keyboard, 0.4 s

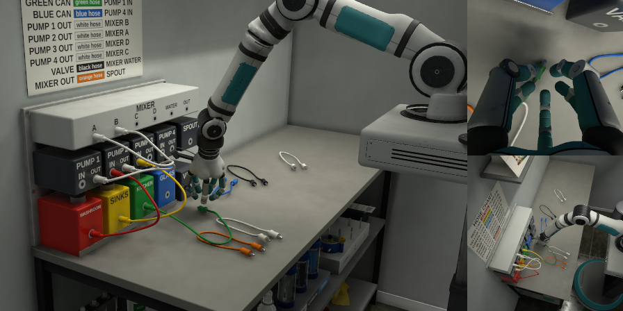R -69 581 1515, -9 94 33, 94 -4 35, 33, tips 0 -25 147, 23 -7 146, 14 20 147, -14 20 147, -23 -7 147. Base. Camera 641, 1 29 96, 100 -3 0

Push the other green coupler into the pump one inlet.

> d1 f8 q1 j1
